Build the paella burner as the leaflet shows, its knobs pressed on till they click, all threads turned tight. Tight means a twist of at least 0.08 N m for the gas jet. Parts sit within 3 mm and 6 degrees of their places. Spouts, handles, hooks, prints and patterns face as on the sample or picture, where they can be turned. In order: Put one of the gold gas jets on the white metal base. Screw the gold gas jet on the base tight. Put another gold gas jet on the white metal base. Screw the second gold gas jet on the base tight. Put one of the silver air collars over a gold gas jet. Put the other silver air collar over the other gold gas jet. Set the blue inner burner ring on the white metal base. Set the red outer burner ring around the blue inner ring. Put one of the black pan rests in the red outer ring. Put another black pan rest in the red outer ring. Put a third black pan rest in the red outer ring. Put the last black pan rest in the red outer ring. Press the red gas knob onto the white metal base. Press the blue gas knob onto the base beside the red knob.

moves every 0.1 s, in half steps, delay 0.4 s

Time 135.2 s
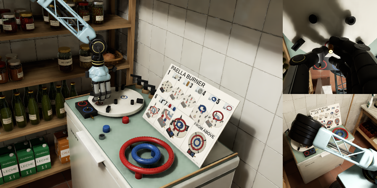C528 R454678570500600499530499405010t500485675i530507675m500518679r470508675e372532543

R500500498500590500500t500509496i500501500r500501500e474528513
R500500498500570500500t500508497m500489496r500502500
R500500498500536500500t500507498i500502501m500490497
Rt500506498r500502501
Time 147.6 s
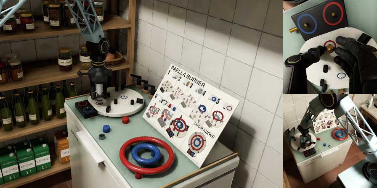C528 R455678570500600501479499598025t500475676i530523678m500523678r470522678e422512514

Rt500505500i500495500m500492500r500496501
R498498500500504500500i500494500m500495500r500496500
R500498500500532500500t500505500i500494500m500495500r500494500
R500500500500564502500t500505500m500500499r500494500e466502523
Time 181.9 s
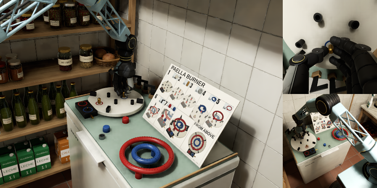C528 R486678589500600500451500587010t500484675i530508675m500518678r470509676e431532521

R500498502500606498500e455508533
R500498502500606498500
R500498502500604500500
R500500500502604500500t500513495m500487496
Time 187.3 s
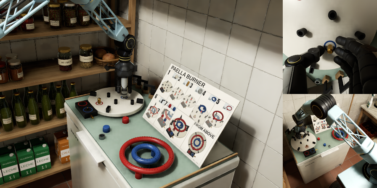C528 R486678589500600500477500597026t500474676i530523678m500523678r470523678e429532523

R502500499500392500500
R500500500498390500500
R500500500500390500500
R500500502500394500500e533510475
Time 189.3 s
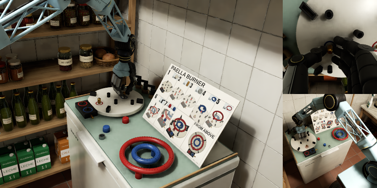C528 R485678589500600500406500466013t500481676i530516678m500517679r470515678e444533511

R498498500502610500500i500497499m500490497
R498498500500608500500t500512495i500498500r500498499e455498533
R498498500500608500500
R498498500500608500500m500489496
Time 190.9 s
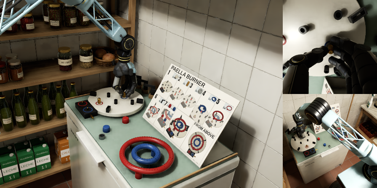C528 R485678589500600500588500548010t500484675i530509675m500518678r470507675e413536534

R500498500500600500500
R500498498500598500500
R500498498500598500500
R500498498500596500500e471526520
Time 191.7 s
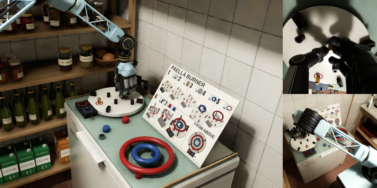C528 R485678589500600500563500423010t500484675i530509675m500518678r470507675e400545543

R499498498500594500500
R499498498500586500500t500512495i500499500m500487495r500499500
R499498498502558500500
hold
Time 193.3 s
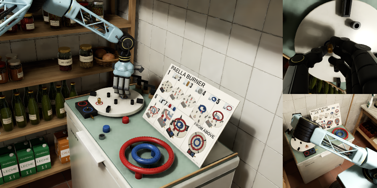C528 R485678589500600500489500401014t500481676i530509675m500519678r470507675e395550547

R500498500500404500500t500497501r500509502
R500498498500402502500i500505501m500499500r500505501
R500498498500402502500r500503501e527478482
R500500500500402500500
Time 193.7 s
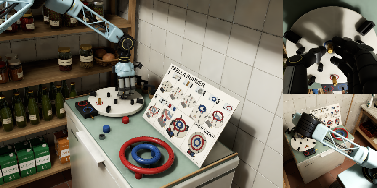C528 R485678589501600499553499415025t500476675i530518677m500524678r470517676e399546544

R500500498500402500500
R500498498500400500500
R502498499500400500500
R500500500500398500500
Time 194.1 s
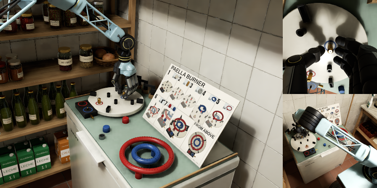C528 R485678589500600500595500468025t500475676i530522678m500523678r470522678e405541540

R500500500500398500500e532486479
R500500498498396500500
R500500498498396500500
R500498500500396500500
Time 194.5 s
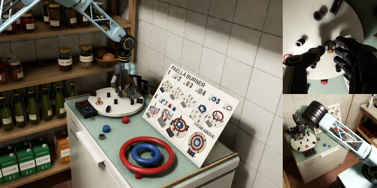C528 R485678589501600500593499536025t500475676i530522678m500523678r470522678e412536535

R502500499500396502500
R502500500500396502500
R502500500500396500500
R500498500500394500500e535494475
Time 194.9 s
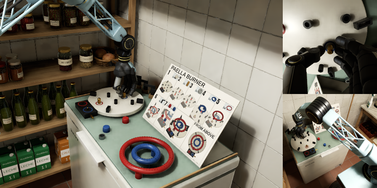C528 R485678589501600501538499593025t500475676i530522678m500523678r470523678e419534530

R500498500500392500500
R500500500498390500500
R500502500500392500500
R500500500500392500500
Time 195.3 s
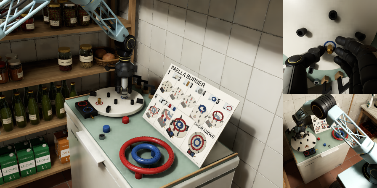C528 R485678589500600501475499597025t500475676i530522678m500523678r470523678e427532524

R500500500500392500500
R500500500498390500500e535506473
R500500500500390502500
R500500500500392502500
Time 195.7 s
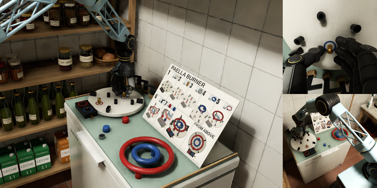C528 R485678589500600500411500545025t500475676i530522678m500523678r470523678e435532518

R500500500500398500500
R498500500500408500500
R498500501500438500500
hold
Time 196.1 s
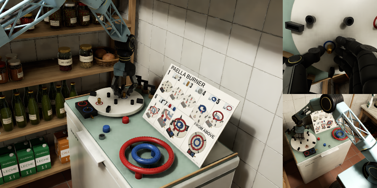C528 R485678589499600500402499480025t500475676i530522678m500523678r470523678e443534512

hold
R500498500
R500498498500500500500
hold
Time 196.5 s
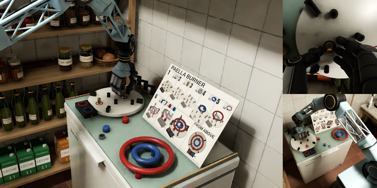C528 R485678589500600500421500439025t500475676i530522678m500523678r470523678e447535509

hold
Rt500503500i500498500m500497500r500498500
Rt500505500i500496500m500495500r500496500
R502500500t500505500m500495500r500495500
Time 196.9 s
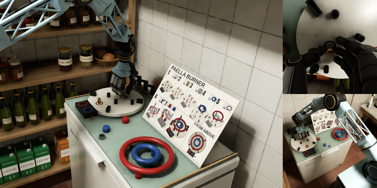C528 R485678589500600500421500439025t500475676i530522678m500523678r470523678e447535508

Rt500505500i500496500m500495500r500495500
Rt500505500i500496500m500495500r500495500
Ri500496500m500499500r500496500
Rt500502499i500501500m500498499r500500499
Rt500507497i500499499m500495498r500498499
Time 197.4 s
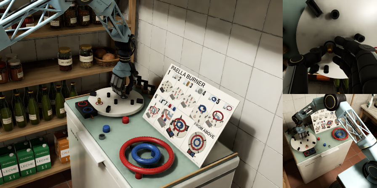C528 R486678589500600500420499439015t500480676i530518678m500518678r470518678e447535509

Rt500513494i500496498m500492497r500496498
Rt500515494i500494498m500491497r500494498
hold
Ri500497499m500489496r500497499
R499498498500514500500e490494508
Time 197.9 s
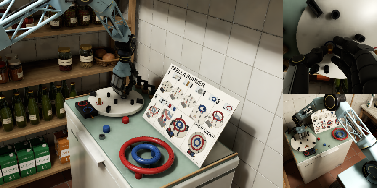C528 R486678589500600500420500439011t500483676i530515677m500517678r470514677e447535509

R499498498500544500500
R499498498500576500500i500499500r500499500
R496498499500596500500
R496498499500606500500
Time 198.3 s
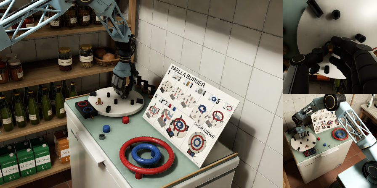C528 R486678589500600500419499442010t500484675i530510675m500518678r470509675e447535509

R496498499500610500500
R498498500500612498500e453490534
R498498500500612498500
R496498499500610500500i500499500m500487496r500499500
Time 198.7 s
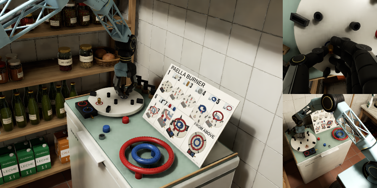C528 R486678589499600500400499497010t500484675i530510675m500518678r470508675e441534513

R498498501500610500500
R498498501500610500500
R498498501500610498500e453502534
R498498501500608498500
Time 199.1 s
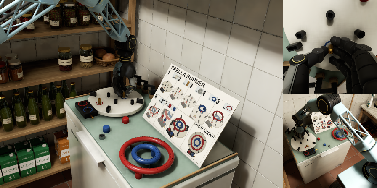C528 R486678589500600500426500567010t500485675i530509675m500518678r470508675e434532519

R500498502500608500500t500511495i500501500m500488496r500501500
R500498502500606500500
R500498502500606500500t500511496e453510532
R500498502500606498500
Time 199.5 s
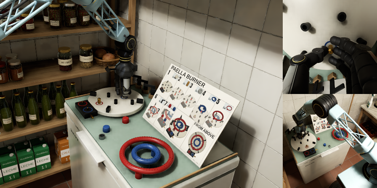C528 R485678589500600500501500600010t500485675i530509675m500518679r470507675e425533525

R500498502500606498500
R500498500500606500500
R502498500500604500500
R502498500500602500500
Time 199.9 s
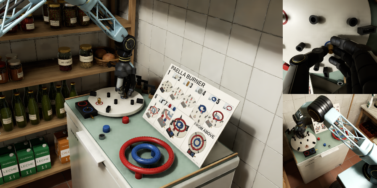C528 R485678589500600500567500574010t500484676i530509675m500518679r470508675e417535531

R502498500500602498500t500510496r500501501
R502498500500602498500i500501501m500489496e461522526
R500498500500600500500
R502498500500598500500t500509496
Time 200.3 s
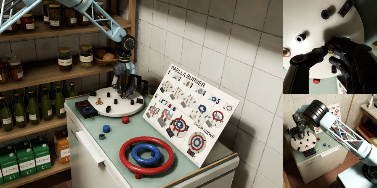C528 R485678589500600500598500520010t500484676i530510675m500518679r470508675e411538536

R502498499500598500500t500508497i500501500m500491497r500501500
R500498498500598498500t500507497m500490497e468524521
R500498498500596500500
R500498498500596500500
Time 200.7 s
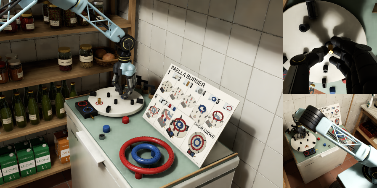C528 R485678589500600500584500445010t500484676i530511676m500518679r470509676e404542541

R500500498500596500500e473530518
R500498498500596500500t500509496
R499500498500596500500t500510496e469534519
R500500498500594500500i500499500m500490496r500499500
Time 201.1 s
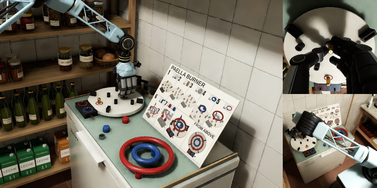C528 R485678589500600500531500405011t500483676i530511676m500517679r470510676e399547544

R499498498500582500500e474528514
R498498500500550500500t500511496
R498498500500520500500t500510496
hold
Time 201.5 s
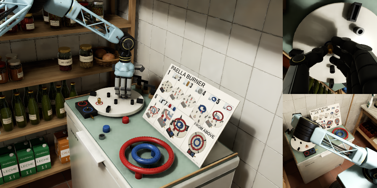C528 R486678589500600500474499403010t500483676i530511676m500517679r470510676e394553548

hold
Rt500506498m500493498
R499498498500492500500t500502499m500498499
R499498498500466500500t500499500m500501500
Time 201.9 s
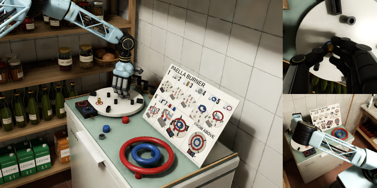C528 R486678590500600500453499412010t500484676i530510676m500518679r470509676e392556549

R499500498500436500500i500501500r500501500
R499500498500414500500i500502500m500501500r500502500e541448473
R499500498500402500500t500499500m500501500e568426454
R500498498500398500500t500497499i500504500m500504500r500504500e571430453
R500496498500400500500t500493499i500508501m500506499r500509501
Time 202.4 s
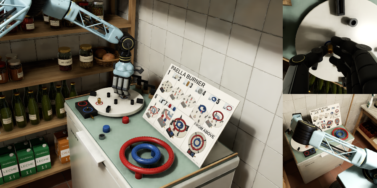C528 R486678589500600499479499402014t500481676i530511676m500519679r470510676e393554548

R498498501500402500500t500492499i500509501m500504499r500510501
R498500500500400500500t500495500i500507502m500501500
R500500498500398500500t500499500i500504501r500505501
R500500498500398500500m500499500
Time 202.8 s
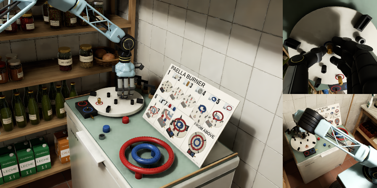C528 R486678589500600500539500408020t500478676i530515676m500522679r470514676e405542540

R500500500500398500500
R500498498498398500500i500501500
R501500496498398501500
R500500498500398502500
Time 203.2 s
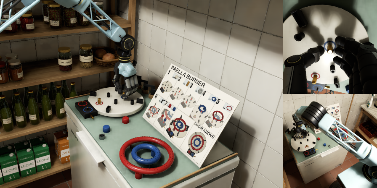C528 R485678589501600500593499463025t500474676i530522678m500523678r470522678e412537536

R502500499500396500500
R500498498500394500500e533490475
R500498500500394500500
R500500500500394502500
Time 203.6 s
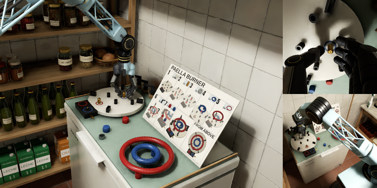C528 R485679589500600500597500524025t500475676i530523678m500523678r470523678e419534530

R502500499500394500500
R502500499500394500500
R500500500500394500500
R500500500498394500500
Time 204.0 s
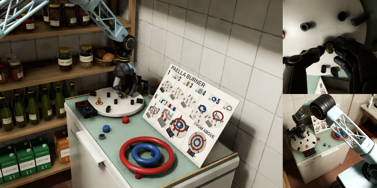C528 R485678589500600500556499583025t500475676i530523678m500523678r470523678e426532525

R500500500498394500500
R500498500500394500500
R502500500500394502500
R502500500500392502500
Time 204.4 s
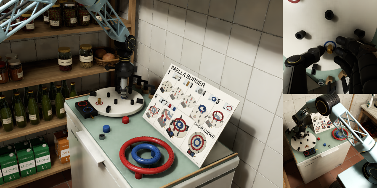C528 R486678589500600500485500599025t500475676i530523678m500523678r470523678e435532519

R500502500500396500500
R500500502500404500500
R498500500500422500500e520508484
R500500500500456500500
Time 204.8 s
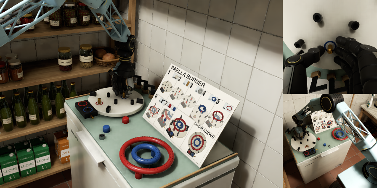C528 R486678589500600500422500563025t500475676i530523678m500523678r470523678e443534512

hold
hold
R502498499500500500500
hold
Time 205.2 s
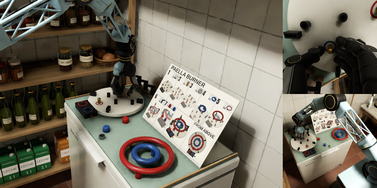C528 R486678589500600500401500513025t500475676i530523678m500523678r470523678e447535509

hold
Rm500499500
R500500500t500504500i500496500m500495500r500497500
Rt500507500i500495500m500494500r500496500
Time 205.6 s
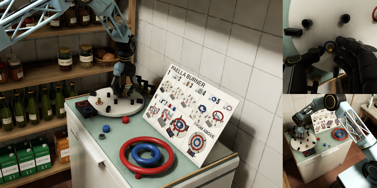C528 R486678589500600500401500513025t500475676i530523678m500523678r470523678e447535508

Rt500505500m500494500r500496500
Rt500505500i500495500m500494500r500496500
R500500500t500505500i500495500m500499499r500496500
Rm500500499r500496500
Rt500504498i500499499m500495498r500499499
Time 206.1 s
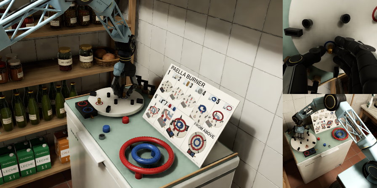C528 R486678589500600500401500513015t500479676i530519678m500518679r470519678e447535508

Rt500510495i500497498m500490497r500496498
Rt500516493i500493497m500486496r500494497
Rt500516493r500494498
Rt500516493i500495498m500486495r500495498
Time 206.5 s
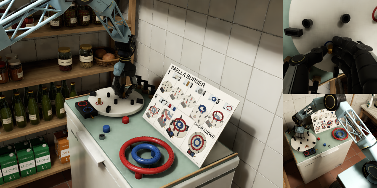C528 R486678589500600500401500513012t500483676i530514677m500518678r470515677e447535508

R498498500500502500500i500497499m500484495r500497499
R498498500500524500500
R498498500500554500500
R498498500500582500500t500516493r500499500
R496498499500598500500
